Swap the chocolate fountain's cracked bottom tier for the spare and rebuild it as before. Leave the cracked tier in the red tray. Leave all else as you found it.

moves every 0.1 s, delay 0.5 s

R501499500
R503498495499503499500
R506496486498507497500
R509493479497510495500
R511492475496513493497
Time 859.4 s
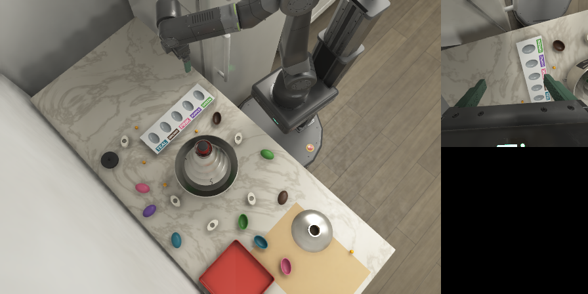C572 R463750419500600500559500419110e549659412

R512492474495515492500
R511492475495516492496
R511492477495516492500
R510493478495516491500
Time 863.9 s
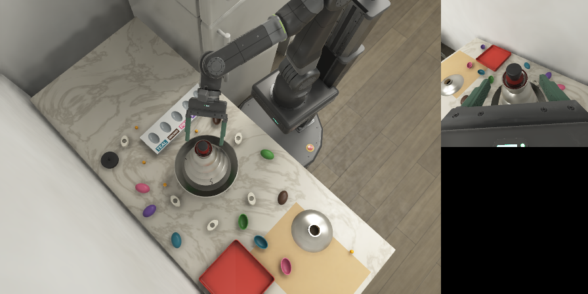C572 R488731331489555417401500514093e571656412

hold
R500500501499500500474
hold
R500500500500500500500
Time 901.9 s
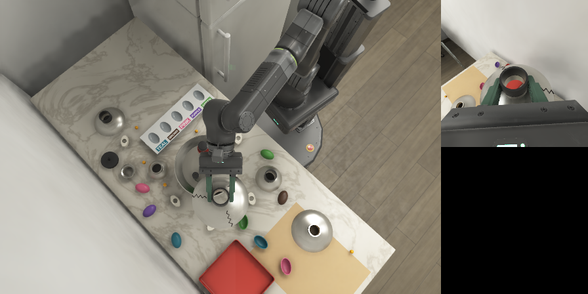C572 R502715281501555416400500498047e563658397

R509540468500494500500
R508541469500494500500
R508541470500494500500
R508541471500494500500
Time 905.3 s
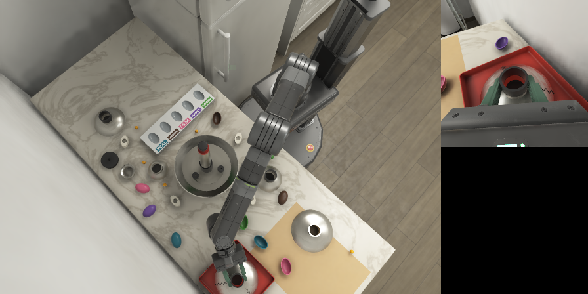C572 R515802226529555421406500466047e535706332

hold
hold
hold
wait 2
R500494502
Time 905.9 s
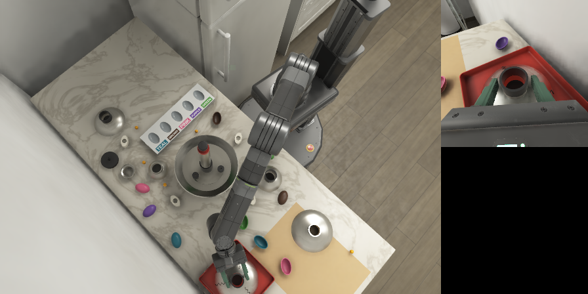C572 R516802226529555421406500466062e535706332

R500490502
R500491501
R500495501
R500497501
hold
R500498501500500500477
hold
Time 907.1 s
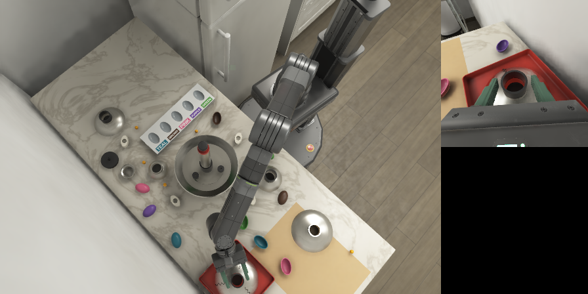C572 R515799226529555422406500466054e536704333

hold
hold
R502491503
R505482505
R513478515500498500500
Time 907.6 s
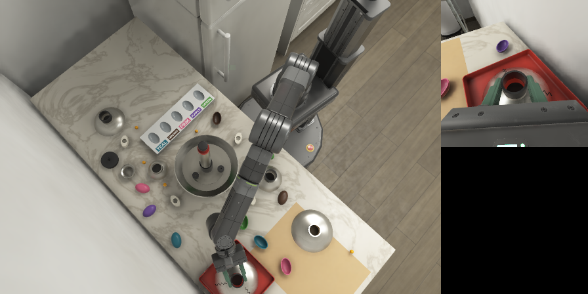C572 R515799226529555421406500466045e535704333

R522481526500496500500
R528483535500495500500
R532485540500493500500
R532488543500492500500
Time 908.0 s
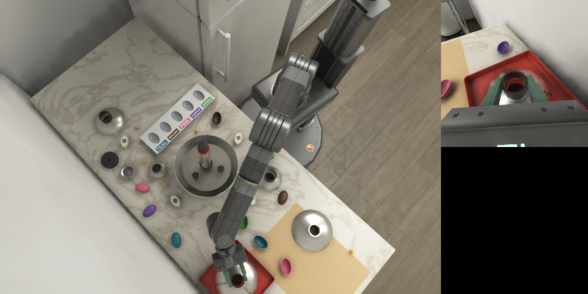C572 R516795227529554421406500466045e536701335

R532491545501492500500
R532494546501491499500
R532497546500491499500
R533501545500491500500
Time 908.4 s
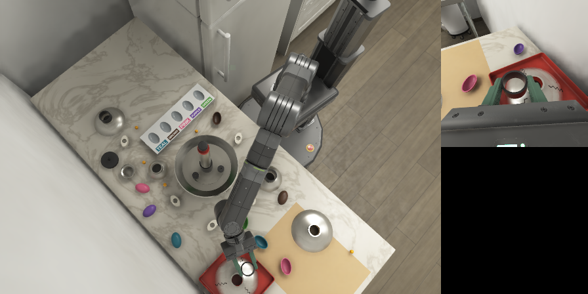C572 R528788241534554423409499459045e541689344

R536505543500491500500
R538509539500492500500
R541511535500492500500
R544513529500492500500
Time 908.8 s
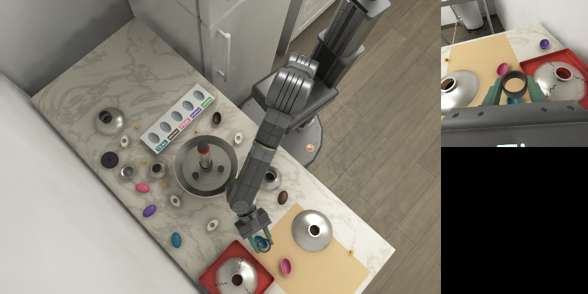C572 R542785260543554428414500448045e546679354

R545514523500493500500
R538513513501495500500
R529510505500497499500
R515506502500498499500
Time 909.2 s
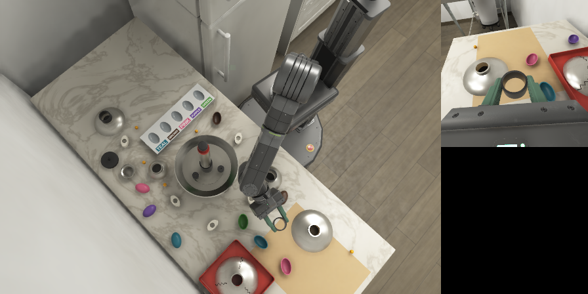C572 R559789277551555434421499438045e550675358

R504502501
R500499501
hold
R501499499
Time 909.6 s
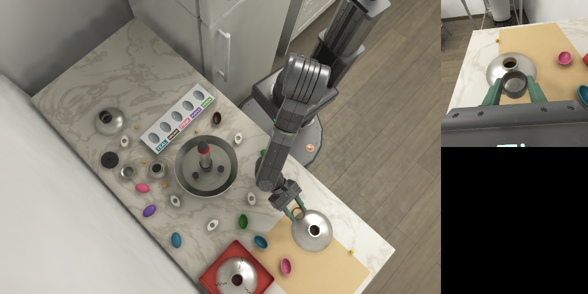C572 R575795283557555438426500432045e555676355

R509500491
R518500482
R524501475
R525502473
R520505480
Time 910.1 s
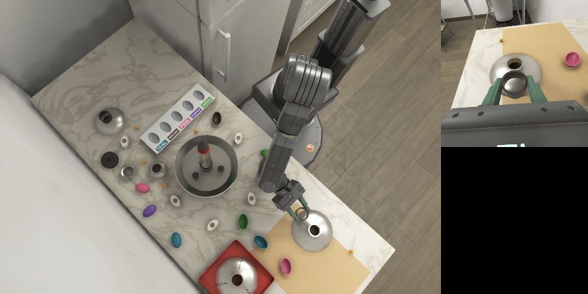C572 R577795283557555439427500432045e555676354

R511507489
R504507496
R501505500
hold
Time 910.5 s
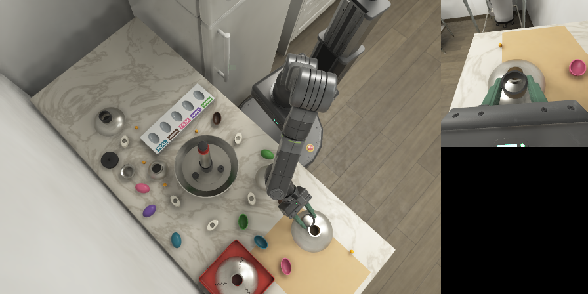C572 R585796274557555439427500432045e561679349

hold
hold
R500500501500500500517
hold
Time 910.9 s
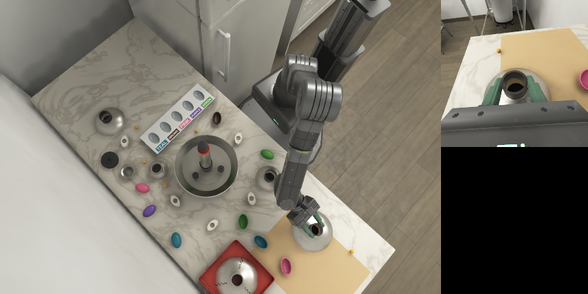C572 R589799269557555439427500432045e563682345

hold
hold
hold
hold
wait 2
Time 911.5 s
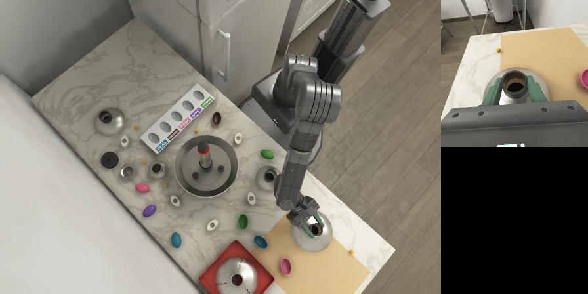C572 R589800269557555439427500432058e563682345

R500503501
R500507501
R500507501
R500504501
hold
R500500501
R500499501500500500477
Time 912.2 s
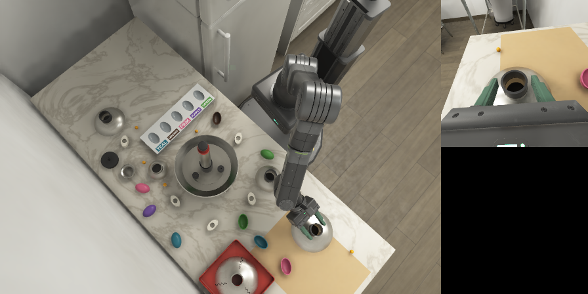C572 R589802269557555439427500432062e562683343

hold
R500499501
hold
hold
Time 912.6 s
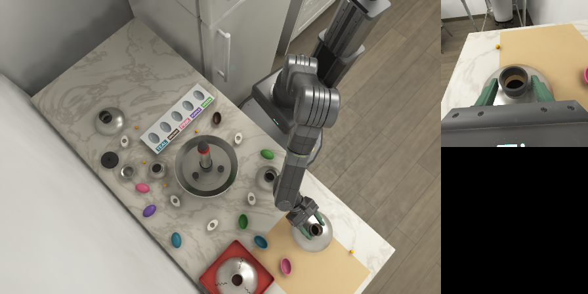C572 R589803269557555439427500432062e562684342

hold
hold
R500499501499500500493
hold
hold
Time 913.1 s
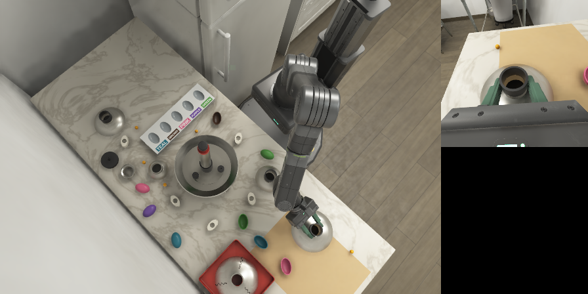C572 R589803269557555439427500432046e562684342

R500486501
R499472501
R495462504500502501500
R490458507500504500500
R483455511500505500500
R476456515500506500500
R473456516499507500500
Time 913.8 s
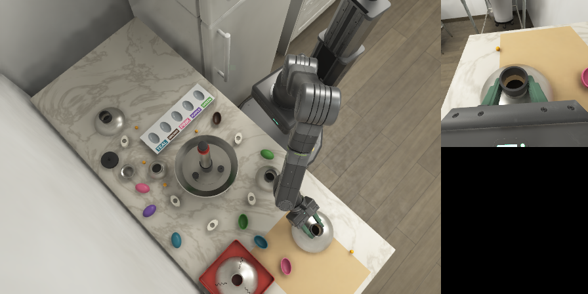C572 R589795269557555439427500432046e563680346

R472457517499508500500
R470458517500509500500
R469459517500509500500
R469460517500510500500
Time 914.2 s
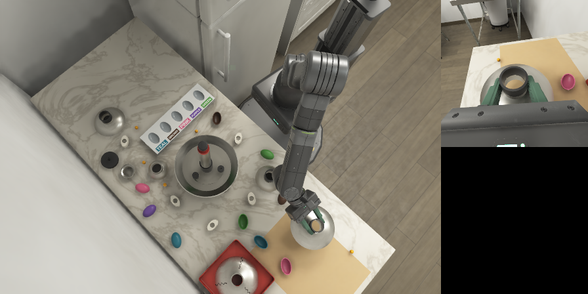C572 R580776274551555434421500439046e565669364

R469460518500510500500
R468460519500510500500
R467461519500511500500
R467462519499511500500
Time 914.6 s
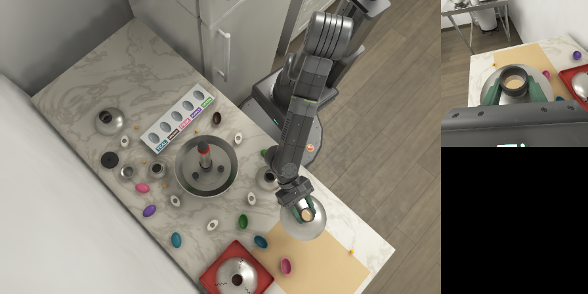C572 R568760281543555428414500448046e566660384

R466463519499510500500
R465464519500510500500
R464465520500511500500
R463466521500511500500
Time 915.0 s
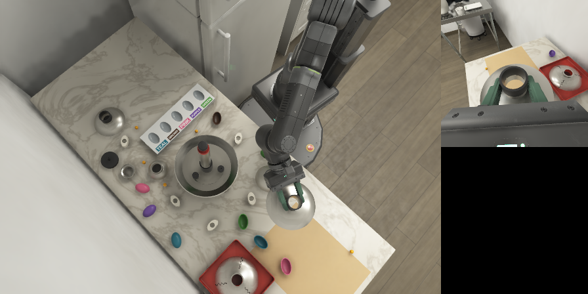C572 R552741290530555422407500464046e571656403

R461468521500511500500
R460471522500510501500
R459473523500510501500
R457477524500509500500
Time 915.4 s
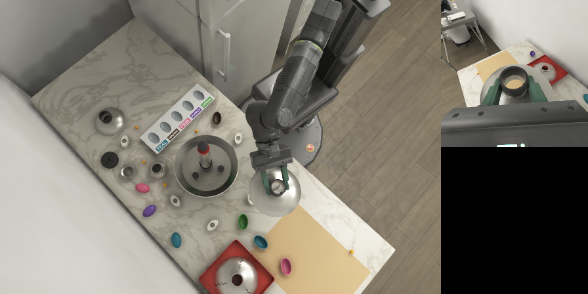C572 R539727297519555418403500478046e576656416

R456481525499509500500
R455487526499509500500
R454492526500508500500
R455500525500507500500
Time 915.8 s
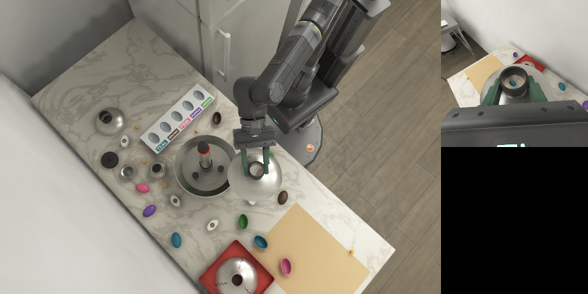C572 R521714308505555417400500493046e581656422

R459506523500506500500
R470510517500504501500
R482514511500503501500
R492519505
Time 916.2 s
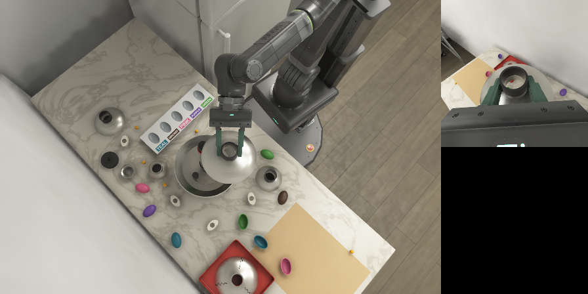C572 R501708319495554416400500506046e581656419

R499521501
R501514500
hold
hold
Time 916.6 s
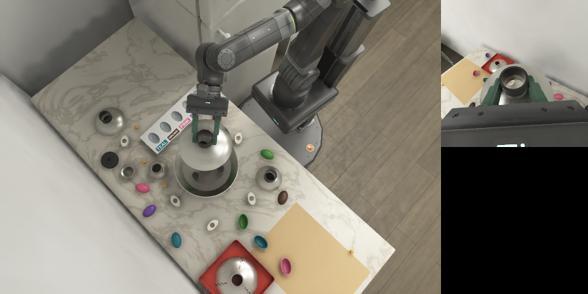C572 R488712327489554417401500513046e576656415

R501499500
hold
hold
R500500500
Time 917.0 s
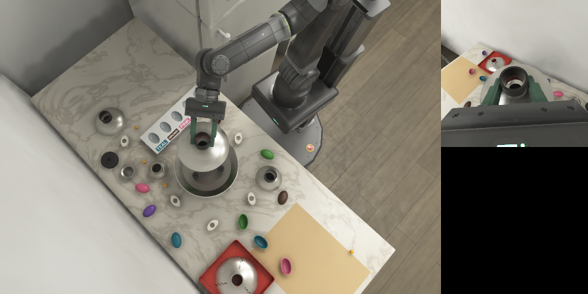C572 R487718327488554417401500514046e575656414

R500500499
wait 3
R501510501
R501520500
R500523500
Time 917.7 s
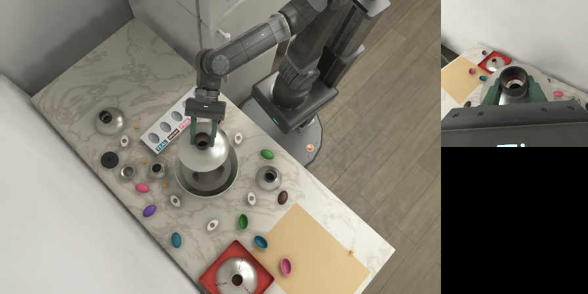C572 R487719327488554417401500514046e574656414

R500522501
R500521501
R501521500
R501521500
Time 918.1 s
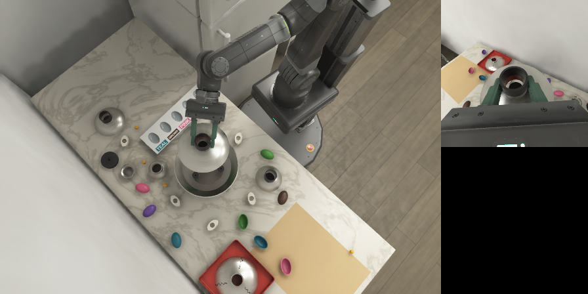C572 R487723327488554417401499514046e573656413

R501523501
R500527501
R500533500
R500535500
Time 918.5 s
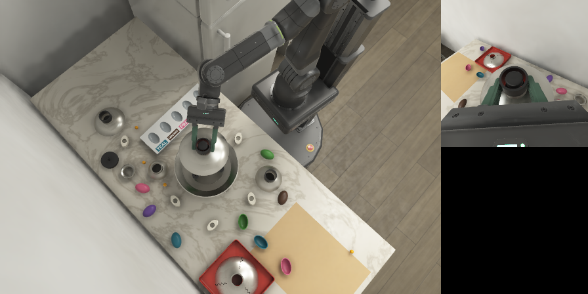C572 R487734327488554417401499514046e569656411

R501536501
R501535501
R501535501
R500534501
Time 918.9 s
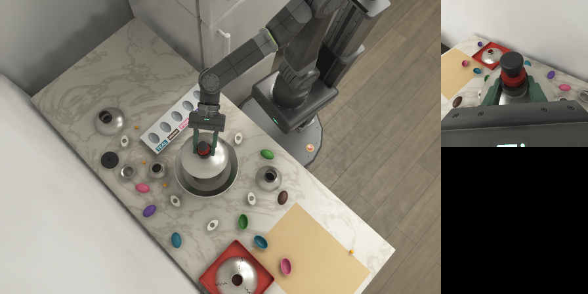C572 R487746327488554417401499514046e562657407

R501530501
R501520501
R501511501
hold
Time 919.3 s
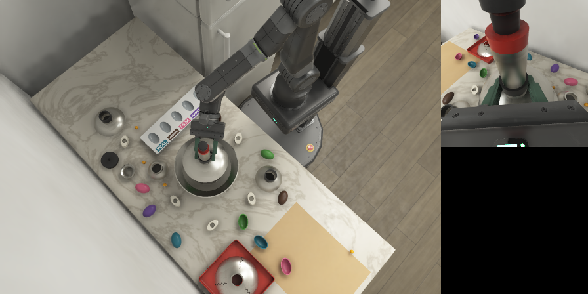C572 R487762327488554417401499514046e551659401

R501500500
hold
hold
R500500500500500500522
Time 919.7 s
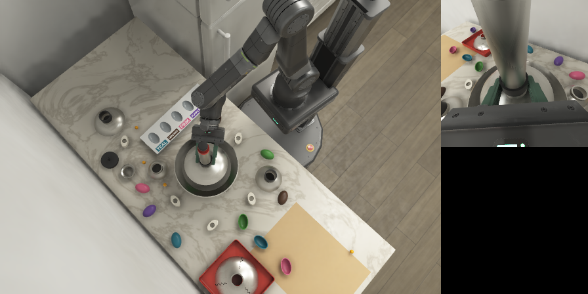C572 R487772327488554417401500514046e543662398

hold
hold
hold
hold
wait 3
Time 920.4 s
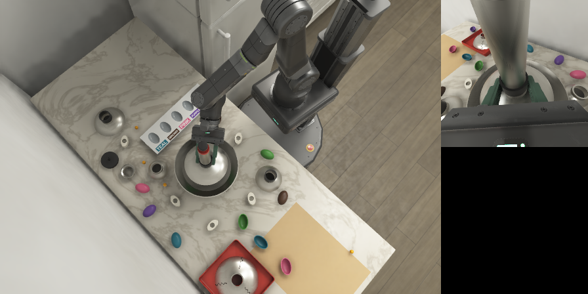C572 R487772327489554417401500514050e542662398

R502492511
R502485523500501500500
R496484533500502500500
R486486538500504500500
R475490540500506500500
R466495538500507500500
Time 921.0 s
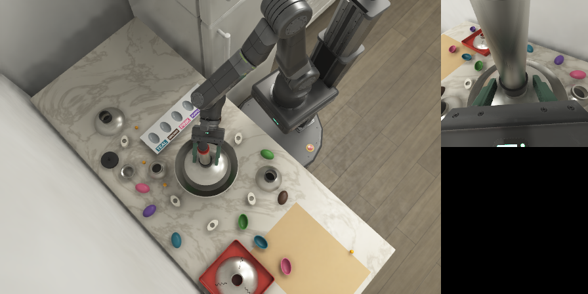C572 R487772327489555417401500514068e544661399

R460499535500507500500
R457502532500507500503
R455504528500508500500
R454505526501509500500
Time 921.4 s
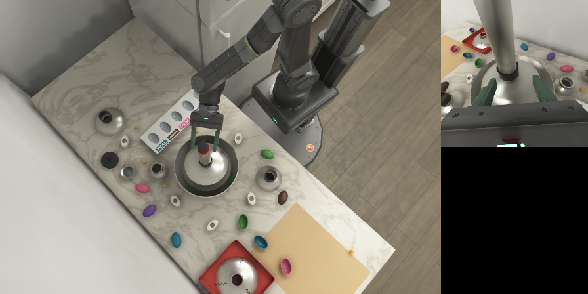C572 R483765343485554417402500518068e548659406

R453506524501509500500
R453507522500509501500
R452509521500510501500
R451510520500510501500
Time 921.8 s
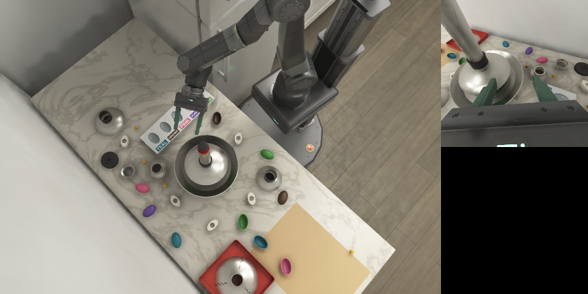C572 R465765358476554419404500529069e539662409

R452512518500509500500
R452513517500509500500
R452514515500509501500
R452515515500509501500
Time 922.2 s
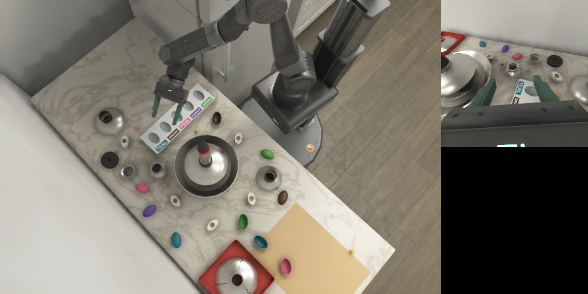C572 R443769369465555424409500541071e526667412

R453517515500508500500
R454518514500508500503
R455520513500507501500
R457521512500507501500
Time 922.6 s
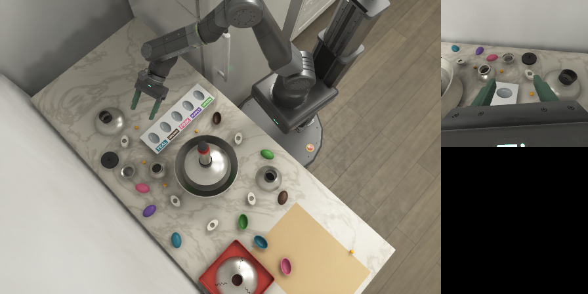C572 R421774377455555429415500553071e512676414

R466519508500505501500
R477515505500503501500
R488508502500502500500
hold
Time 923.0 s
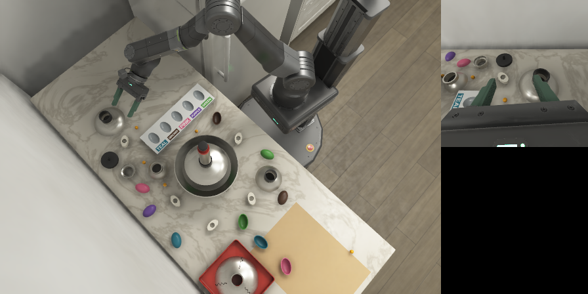C572 R400783383447555435422501563071e498688415

hold
hold
hold
hold
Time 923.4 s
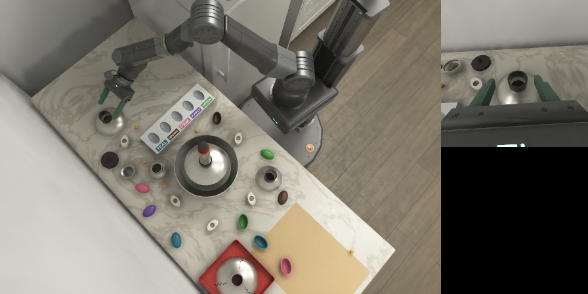C572 R386791387443554438426500568074e490697416

R502498500
R502498499
hold
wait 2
R499508497500500500496
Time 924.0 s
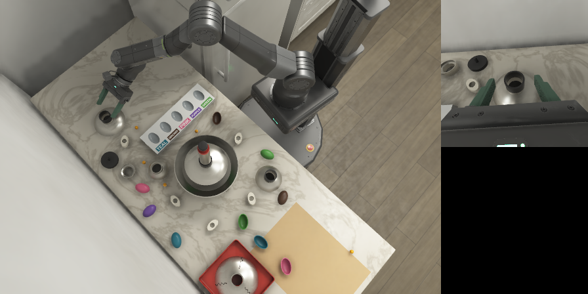C572 R386791387443554438427500568074e490697416

R495517493500500500492
R493522491
R493521491501500501491
R496516493
R498510495
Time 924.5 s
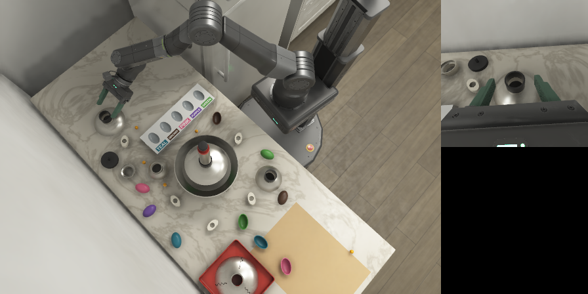C572 R385792386443554438427501568074e490698416

R499503498
hold
hold
R502499500500500500474
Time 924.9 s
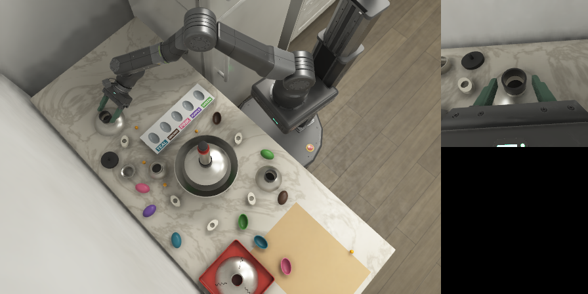C572 R382801383443555439427500568065e485704414

hold
R501499500
hold
hold
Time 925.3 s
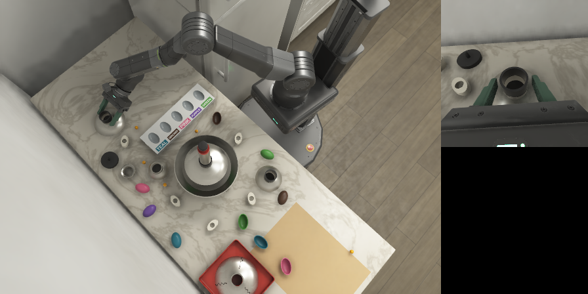C572 R382803382443555439427500568065e484705413

hold
hold
hold
R501486500
R502471500
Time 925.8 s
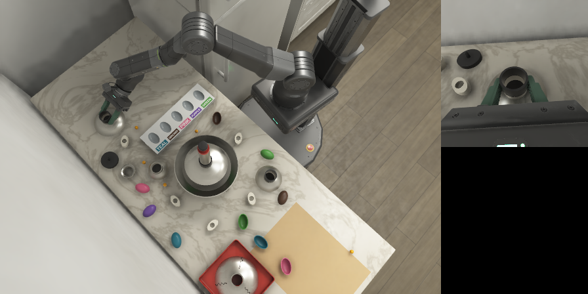C572 R382803382443555439427500568047e484705413

R506459497500499500500
R512455494500498500500
R519454490500496501500
R526455486500495500500
R531457484499495500500
R533459483499494500500
R534461482500493500500
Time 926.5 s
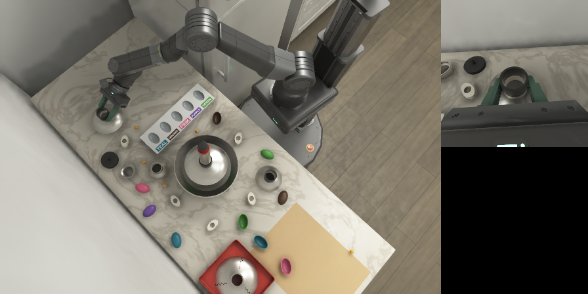C572 R383790381444555438426500567047e491696412

R534461482500493500500
R535462482500493500500
R536462482500493500500
R536462481500493500500
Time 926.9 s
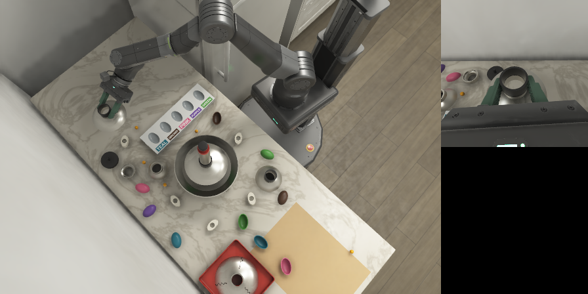C572 R395771375448554434421500562047e504682410

R536463481500493500500
R537464481500493500500
R537463481500493500500
R538464481500492500500
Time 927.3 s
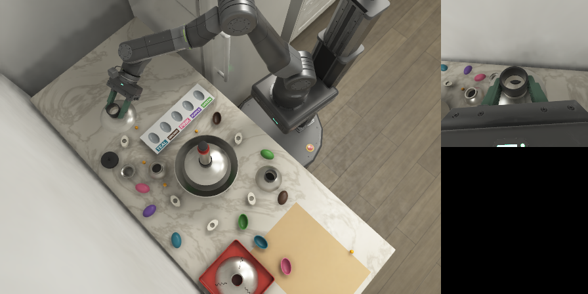C572 R410754368455555429415500553047e519672409

R538465481499492500500
R539466480499492500500
R540467480500493500500
R540469480500493500500
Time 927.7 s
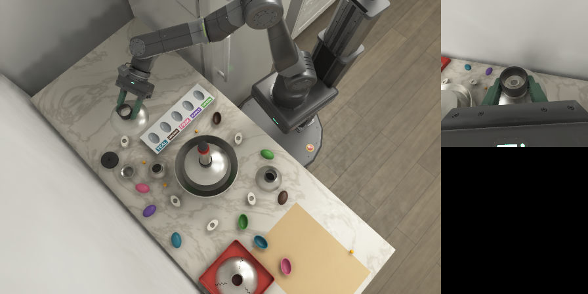C572 R425738359463555425410500544047e534664408

R541471480500493500500
R543474479500493500500
R545477477500494500500
R546482477500494500500
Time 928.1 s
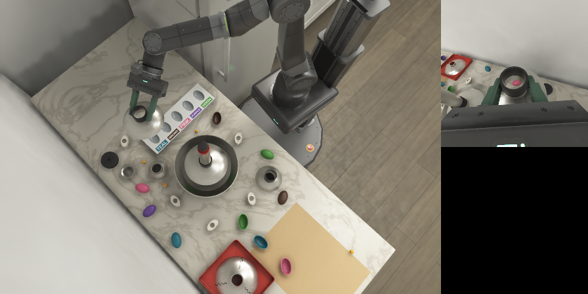C572 R442723350472554421406500533047e549659408

R547488477499494500500
R545497477499495500500
R542505479500496500500
R531511485500497500500
